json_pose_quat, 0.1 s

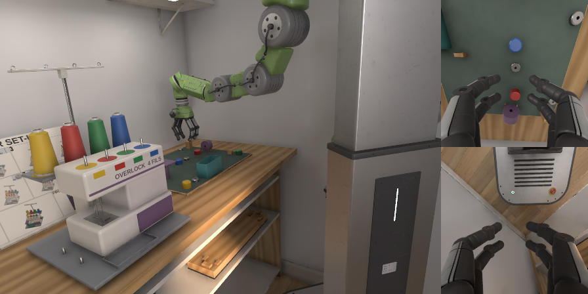R 230 -118 649, 0 0 -100, 0 100 0, 40, tips 18 -28 146, 18 28 147, -18 28 147, -18 -28 147. L 570 468 918, 1 -2 -100, 70 72 -1, 48, tips 19 32 147, 18 -32 147, -18 -32 146, -18 32 146. Base. Camera -758 586 1236, 94 -20 -27, -22 -97 -7
{"right": {"position": [0.230, -0.118, 0.649], "rotation": [0.000, 0.000, -1.000, 0.001], "gripper": 0.040, "thumb": [0.018, -0.028, 0.146], "index": [0.018, 0.028, 0.147], "middle": [-0.018, 0.028, 0.147], "ring": [-0.018, -0.028, 0.147]}, "left": {"position": [0.570, 0.468, 0.918], "rotation": [0.008, 0.377, 0.926, -0.007], "gripper": 0.048, "thumb": [0.019, 0.032, 0.147], "index": [0.018, -0.032, 0.147], "middle": [-0.018, -0.032, 0.146], "ring": [-0.018, 0.032, 0.146]}, "base": [0.000, 0.000, 0.000]}

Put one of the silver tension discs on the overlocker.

{"right": {"position": [0.229, -0.118, 0.649], "rotation": [-0.001, 0.000, -1.000, 0.001]}, "left": {"position": [0.577, 0.465, 0.885], "rotation": [0.014, 0.389, 0.921, -0.006], "thumb": [0.019, 0.032, 0.146], "middle": [-0.018, -0.031, 0.146], "ring": [-0.018, 0.033, 0.147]}}
